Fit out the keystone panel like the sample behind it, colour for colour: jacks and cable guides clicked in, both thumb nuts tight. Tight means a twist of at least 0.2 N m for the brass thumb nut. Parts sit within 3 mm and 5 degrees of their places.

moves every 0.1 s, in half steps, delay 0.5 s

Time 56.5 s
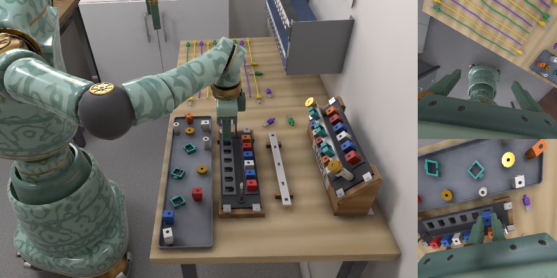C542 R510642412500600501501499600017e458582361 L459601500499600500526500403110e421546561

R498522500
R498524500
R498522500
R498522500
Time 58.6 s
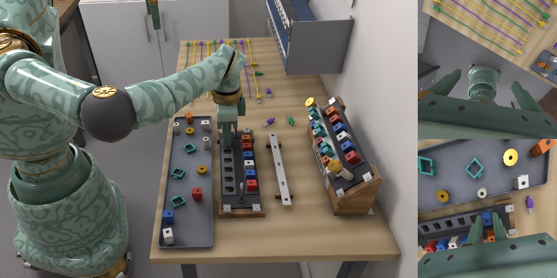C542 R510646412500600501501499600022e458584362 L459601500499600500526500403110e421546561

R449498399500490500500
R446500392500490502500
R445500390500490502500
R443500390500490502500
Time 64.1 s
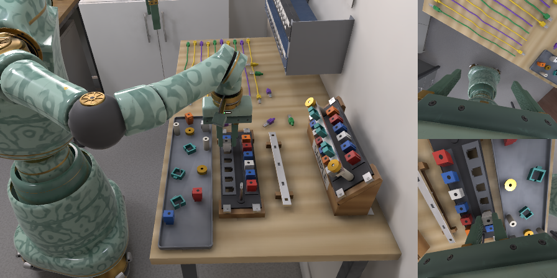C542 R510642404501600501400501502022e455584357 L459601500499600500526500403110e420546561

R500508500
R500510500
R498512500
R498518500
R498524500
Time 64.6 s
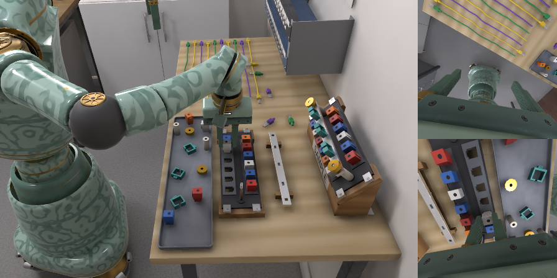C542 R510643404500600501400500502022e455584357 L459601500499600500526500403110e420546561

R498526500500500502500
R498526500
R498522500
hold
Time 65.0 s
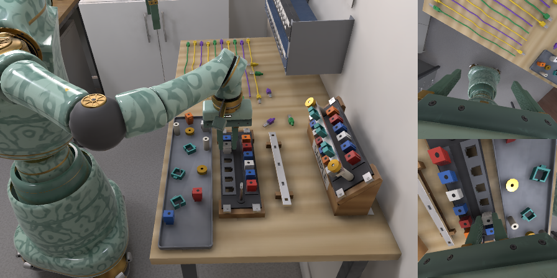C542 R511645404501600500400501502022e455585357 L459601500499600500526500403110e420546561

R498512500
R498500500
R498496500
hold
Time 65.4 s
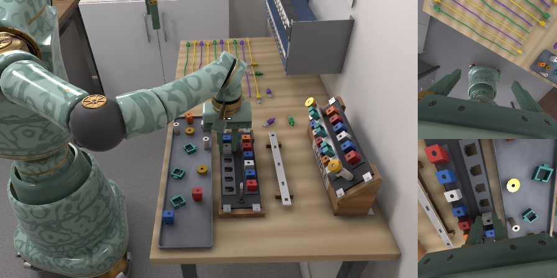C542 R511646404501600500400501502022e455585357 L459601500500600500525500403110e421546561

R498494500
hold
hold
R498496500498500500510
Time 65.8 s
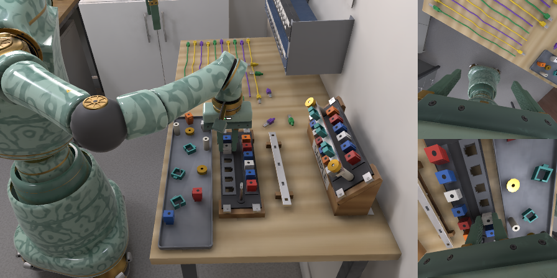C542 R511646404500600500400500502022e455585357 L459602500499600500526500403110e421546561

R498498500498500500507
hold
R500498500
R500488500
R498476500500502500500
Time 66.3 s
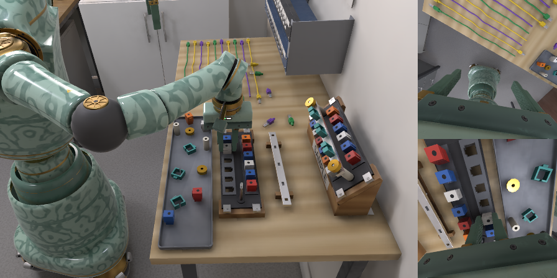C542 R511646404500600500400500502022e455585357 L459601500499600500526500403110e420546561

R493468491500512500500
R487468478500528500500
R475480455500558500497
R462492435500584500500
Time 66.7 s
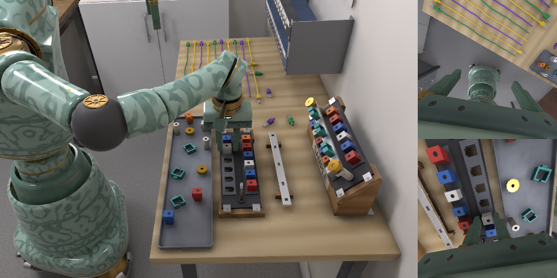C542 R511645404500600500400500502029e455585358 L459601500499600500526500403110e420546561

R455498424502598500500
R456500422500604500500
R456506422500604500500
R456510422500602500500
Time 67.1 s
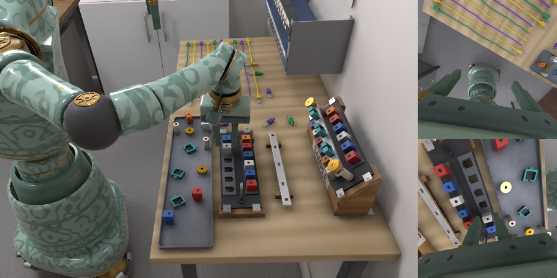C542 R509639401500600500401500517028e454583356 L459601500499600500526500403110e420546561

R460512431500590500500
R468510446500572502500
R481508469500542502500
R492504489500516500500
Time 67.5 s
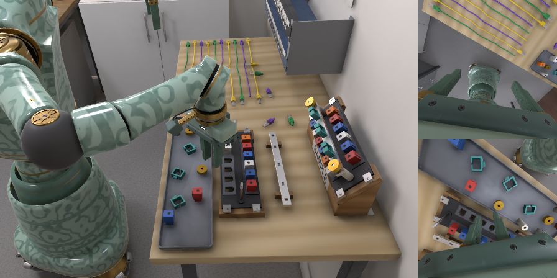C542 R500639384501600500439500579026e442582345 L459601500499600500526500403110e421546561

R498502498500504500500
hold
hold
hold
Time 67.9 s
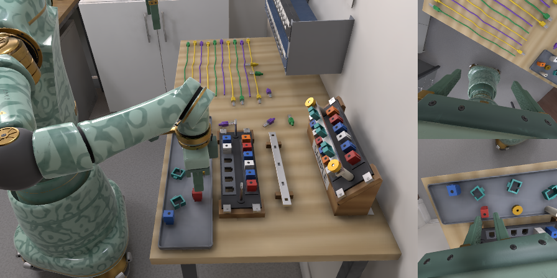C542 R492642371500600500494500600026e429584337 L459601500499600500526500403110e420546561

R500504500498502500500
R500510500498506502500
R498520500
R498526500500502500500
R498522500
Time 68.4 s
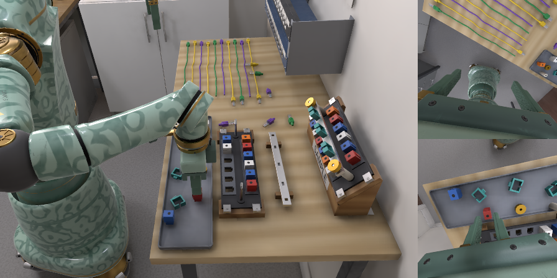C542 R492642370500600501498499600026e428584336 L459601500499600500526500403110e420546561

R500514500
hold
hold
hold
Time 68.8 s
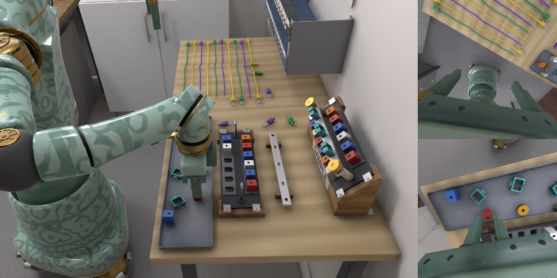C542 R492646370499600500501501600026e428584337 L459601500499600500526500403110e420546561

R498498502500500500474
hold
R500500500
hold
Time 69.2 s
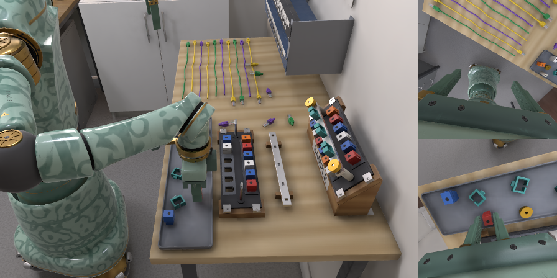C542 R492648370500600499501501600026e429585337 L459601500499600500526500403110e420546561

hold
hold
R500488500
R500474502500496500500
R503458507500478500500
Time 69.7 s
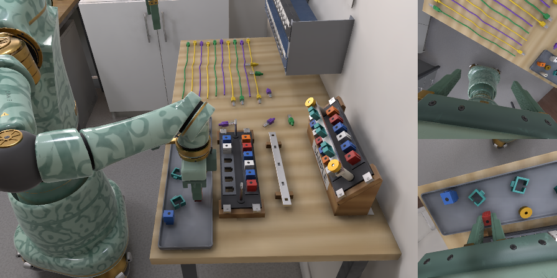C542 R492648370500600499501501600017e429585337 L459601500499600500526500403110e420546561

R508452513500456500500
R513464520500430500500
R516484525500410500500
R520496527500402500500e530490515
R520498529500400500500
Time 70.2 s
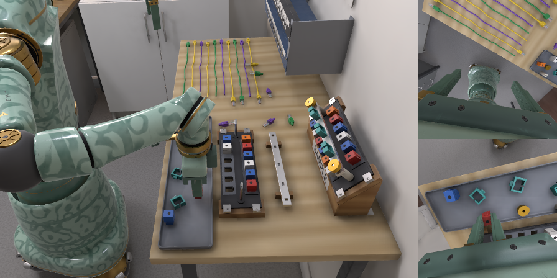C542 R492645371500600500498500600017e429584337 L459601500499600500526500403110e421546561

R520496529500400500500
R518500529500400500500
R520500527502400500500
R520500527502400500500
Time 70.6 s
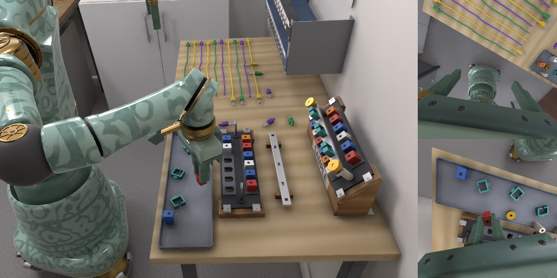C542 R495639375500600499445501584017e432583338 L459601500499600500526500403110e420546561

R520498529500400500500
R518498529500400500500
R518498529500400500500
R520500527500400500500e523500520
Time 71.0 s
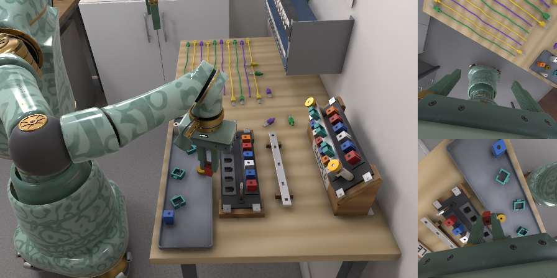C542 R500639382500600499403501524017e438582342 L459601500499600500526500403110e421546561

R520500527500400500500
R518498529502400500500
R516500527502408500500
R515502523500422498500
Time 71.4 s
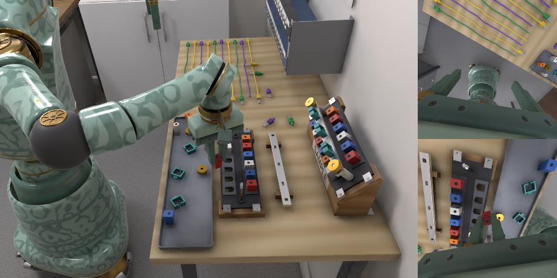C542 R504639388500600500412500452017e444583346 L459601500499600500526500403110e421546561

R510508514500452498500
R503514505500478500500
R500512500
R498508500500498500500
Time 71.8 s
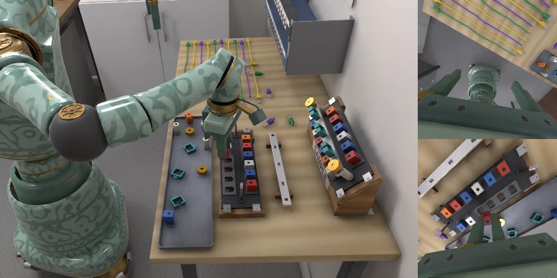C542 R508639394500600500468500405017e449584351 L459601500499600500526500403110e421546561

R498504500
hold
hold
hold
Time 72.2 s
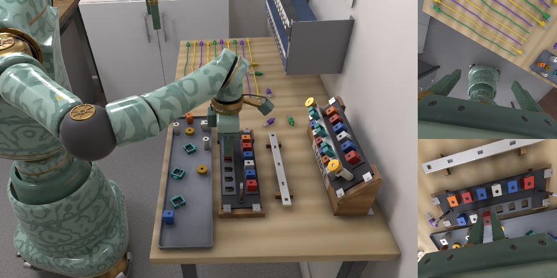C542 R510641396500600500498500400017e452586353 L459601500499600500526500403110e421546561

R500500500
R500504500500500498500
R498506500
R498506500
R498510500
R500514500
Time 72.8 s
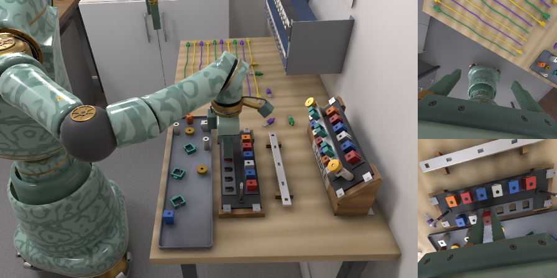C542 R510642396500600500499500400017e451587353 L459601500499600500526500403110e421546561

R498518500
R498522500
R498524500
R498522500
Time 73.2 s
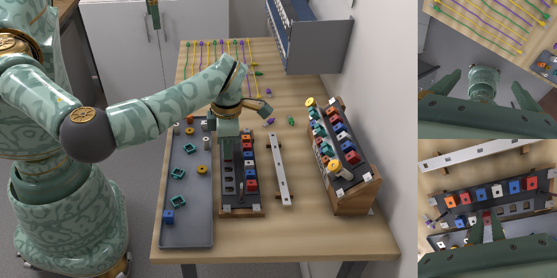C542 R510643396501600500499500400017e451588353 L459601500499600500526500403110e421546561

R498522500
R498520500
R498510500
R498500500
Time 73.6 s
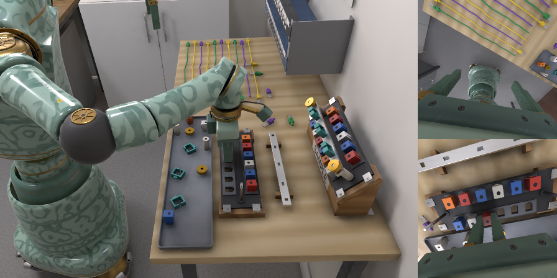C542 R510646396502600500499500400017e451589353 L459601500500600500526500403110e421546561

R498496500
R498494500
hold
hold
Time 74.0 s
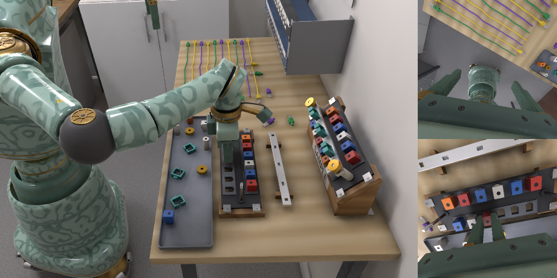C542 R510646396502600501498501400017e451589353 L459601500500600500525500403110e421546561

R498496502500500500510
R498498502500500500505
R498498502
R500496500
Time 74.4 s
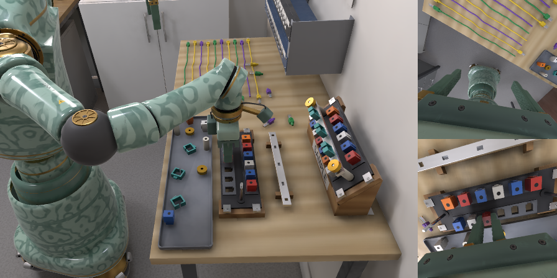C542 R510646396501600501499501400017e451589353 L459601500499600500526500403110e421546561

R500486500
R498476498
R491464491
R481460479
